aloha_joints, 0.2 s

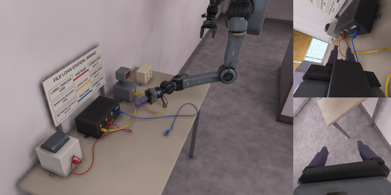R joints 33 92 -60 132 -48 17 -121, 269 -266 1007, -5 62 -78, 92 -27 -27, 94. L joints -6 6 17 84 35 -10 -56, 452 612 884, 55 80 -23, 18 -38 -91, 28. Torso joints 510. Base. Camera -46 1593 1708, 34 -74 -58, -91 -41 0
[-0.113, 0.113, 0.301, 1.471, 0.619, -0.174, -0.980, 0.30, 0.584, 1.610, -1.046, 2.308, -0.840, 0.290, -2.116, 1.00, 0.510, 0.000, 0.000, 0.000]

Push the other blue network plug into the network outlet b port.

[-0.139, 0.073, 0.361, 1.556, 0.594, -0.272, -0.898, 0.30, 0.584, 1.610, -1.046, 2.308, -0.841, 0.290, -2.116, 1.00, 0.510, 0.000, 0.000, 0.000]
